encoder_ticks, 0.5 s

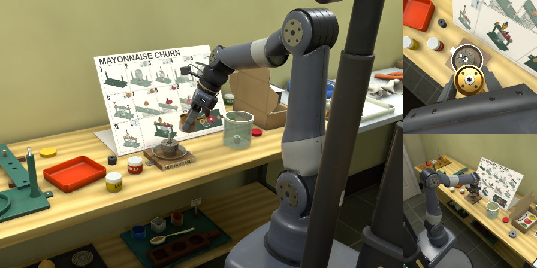R joints 14 15 94 25 58 -66, 497 -29 125, 33 29 -90, 64 -77 -1, 53. Torso joints 411. Camera -327 809 625, 61 -67 -42, -72 -69 5
2213,2221,3118,2334,2705,1303,53,411

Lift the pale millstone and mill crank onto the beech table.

2311,2225,3292,2381,2520,1276,43,411
